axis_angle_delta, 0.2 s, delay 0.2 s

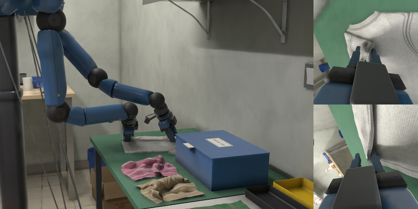R 418 14 835, 7 71 -70, -6 -70 -71, 34. L 638 -53 833, 45 23 -87, -47 -77 -44, 34. Base. Camera 81 -1849 1334, 25 95 -18, 97 -25 0

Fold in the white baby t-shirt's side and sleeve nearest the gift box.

right position: -0.2 -2.0 0.7
left position: -1.1 -1.8 0.8; rotation: 0.27 -0.57 -0.78 0.1
base: 0.0 0.0 0.0
